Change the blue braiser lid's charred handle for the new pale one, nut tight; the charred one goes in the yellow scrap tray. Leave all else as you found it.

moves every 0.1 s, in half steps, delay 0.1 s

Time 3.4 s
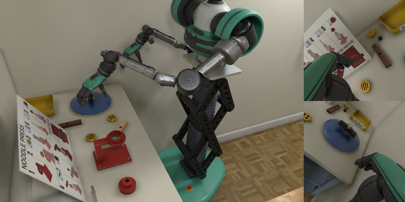C536 R470672580501600500408500461096t515488623i521606624m504606625r487607622l472604602e566656611 L432662477500600500592500539096t515512623i521394624m504394625r487393622l472396602e533628458

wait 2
Li501500500r500511501l500502501
Li502500500m501500500r500542494l502524507
Lm502500500r502564467l506554496
Li502500500r503553448l507562468
Lr502525453l504539454
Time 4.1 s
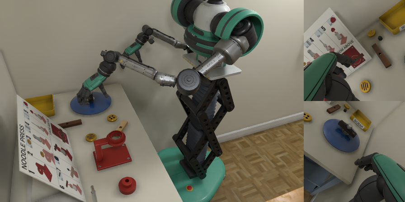C536 R470672580501600500408500461096t515488623i521606624m504606625r487607622l472604602e566656611 L432662477500600500592500539096t515512623i523395624m505394625r488448604l476435606e533628458

Lr501504475l502513462
Ll500499483
Lr500499497
Lr500500498e502510510
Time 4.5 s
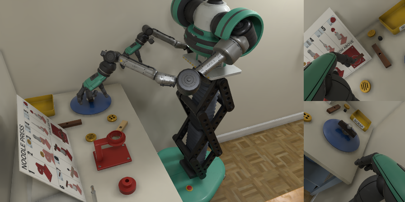C536 R470672580501600500408500461096t515488623i521606624m504606625r487607622l472604602e566656611 L432662477500600500592500539096t515512623i524395624m506394625r490460568l478461562e533628458

L500498500r500500499l501500499e504524528
Le505534542
L500498503e505532548
Le505530551
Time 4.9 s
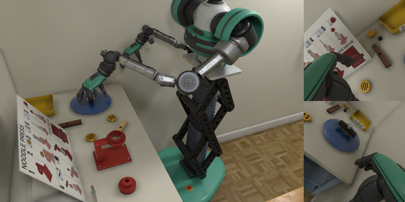C536 R470672580501600500408501461096t515488623i521606624m504606625r487607622l472604602e566656611 L432662477500600500592500539096t515512623i524395624m506394625r490460566l479461560e534632463

Le505526554
Le503518541
hold
hold
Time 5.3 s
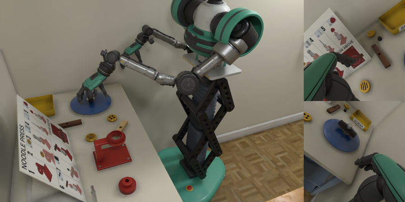C536 R470672580501600500408500461096t515488623i521606624m504606625r487607622l472604602e566656611 L432662477500600500592500539096t515512623i524395624m506394625r490460566l479461560e535637473

Lt500498500i500504501m500502500
R510512498503500494500 L499500499500506500500t500493501i500510501m500507500
R525530496504498487500 L496502499500514500500t500489501i500514501m500512500
R541550494506498481500 L490502499500524500500t500485501i500512500m500512500
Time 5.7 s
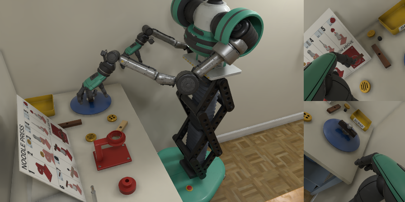C536 R471673580502600500408502461096t515488623i521606624m504606625r487607622l472604602e566656611 L432662477500600500593500538096t515510623i524399625m506396625r490460566l479461560e535637473

R551562492509498476500 L487502499500530500500t500487500i500511500m500512500
R560572490511496473500 L489502498500534500500t500488500i500511500m500512500
R565576488511496473500 L487502499501536501500t500494500i500505500m500512500
R565578488510498474500 L487502499501536501500t500493500i500504500m500505500
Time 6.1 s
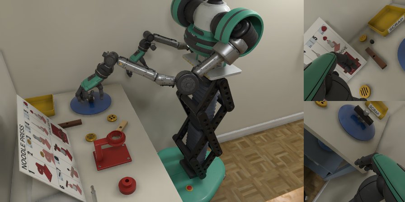C536 R482686579519598506410520460096t515488623i521606624m504606625r487607622l472604602e570654612 L429662477500600499598500518065t515493624i524415626m506412625r490460566l479461560e534636470

R567578488509498476500 L486502498500536500500i500503500m500505500
R569576487508498480500 L486502498500536500500t500496500
R569576487508498483500 L486502498501536501500t500491499i500505499m500506499r500500499l500500499
R572574487506498487500 L487502499501536501500t500500501i500501500m500501500
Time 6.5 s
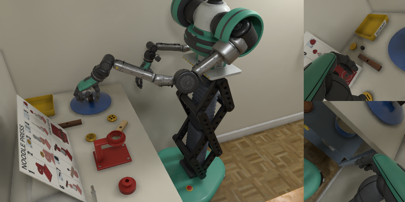C536 R499704576536592514417539461096t515488623i521606624m504606625r487607622l472604602e579651611 L426663476500600500599500489051t515487624i524420626m506420625r490460566l479461560e531631468

R572574487507498490500 L487502499500536500500t500501500
R569566487504500496500 L487502499500534500500t500503500
R562556486 L487502499500530500500r500500501
R550542489499502504500 L492500500500524500500
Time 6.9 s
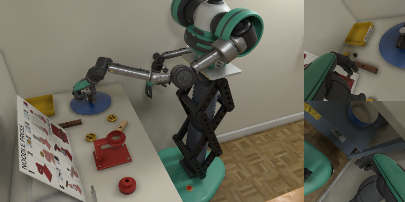C536 R513718574542589518419545462096t515488623i521606624m504606625r487607622l472604602e587646610 L423664476500600500593500464050t515486624i524421626m506421625r490460565l479461559e527624468

R536530493497502506500 L494500500500518500500
R521516495499500504500
R508506497
hold
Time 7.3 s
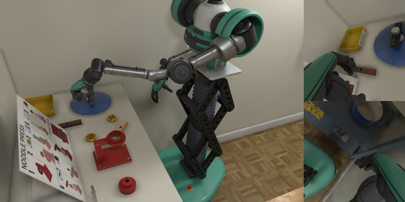C536 R520724572539590517418543462096t515488623i521606624m504606625r487607622l472604602e591643610 L422664476500600500589500454050t515486624i524421626m506421625r490460566l479461559e525621468

hold
hold
B500501494
B499503480
B499506464
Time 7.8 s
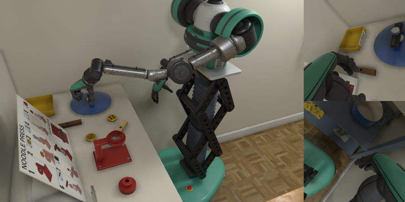C536 R520724572539590517418543463096t515488623i521606624m504606625r487607622l472604602e592643610 L422664477500600500589500454050t515486624i524421626m506421625r490460566l479461559e525621468

B499509449
B499510438
B499511431
B499512428
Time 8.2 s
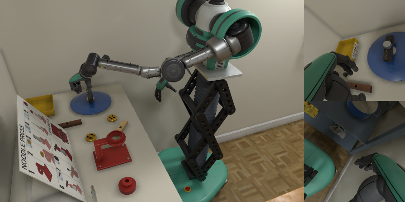C536 R527724576541590512413543474096t515488623i521606624m504606625r487607622l472604602e603643603 L416664495500600500582500442050t515486624i524421626m506421625r490460566l479461559e517621472

B499512430
B499511435
B499509445
B499506459
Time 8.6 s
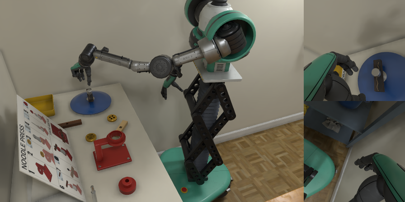C536 R537724579543590503410543492096t515488623i521606624m504606625r487607622l472604602e617643591 L413664522500600500569500427050t515486624i524421626m506421625r490460566l479461559e507621480

B499504475
hold
hold
hold
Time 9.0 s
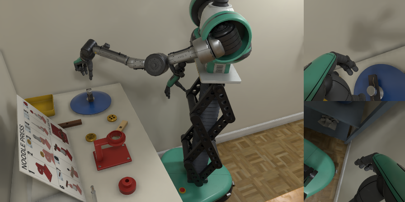C536 R542724580543590499410543500096t515488623i521606624m504606625r487607622l472604602e622643585 L413664534500600500562500422050t515486624i524421626m506421625r490460566l479461559e503621484

hold
hold
L500500497
L501500496 B500500499
L500500494 B500500497
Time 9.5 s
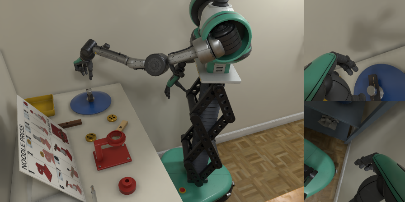C536 R542724580543590500410543500096t515488623i521606624m504606625r487607622l472604602e622643585 L413664533500600500562500422050t515486624i524421626m506421625r490460566l479461559e503621484

L501498493500498500500 B500500496
L499498489 B501499495
L501500484500498500500 B501499495
L501500484500496500500 B501499493
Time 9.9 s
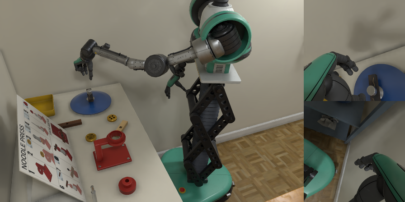C536 R542724581543590499410543500096t515488623i521606624m504606625r487607622l472604602e623643585 L413664533500600500562500422050t515486624i524421626m506421625r490460566l479461559e503622483

L502500483 B500500492
L502500480500496500500 B501500491
L502500474500496500500 B501499491
L501500472500496500500 B501499489
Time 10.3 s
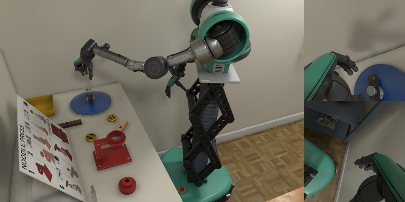C536 R543724582543590498410543502096t515488623i521606624m504606625r487607622l472604602e624643584 L413664533500600500562500422050t515486624i524421626m506421625r490460566l479461559e503624482

L500500473500496500500 B501499488
L501498472500494500500 B501499487
L503500467 B501499486
L501500463500494500500 B501499485
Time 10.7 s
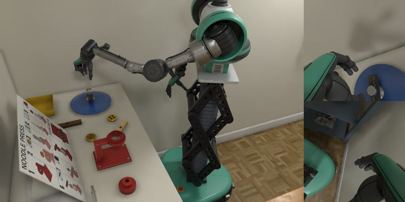C536 R545724583543590496410543506096t515488623i521606624m504606625r487607622l472604602e626643582 L413664533500600500563500422050t515486624i524421626m506421625r490460566l479461559e502628481

L502500462500494500500 B502499484
L502500459499494499500 B502498483
L501500460499494499500 B502498482
L501500457500492500500 B501498482
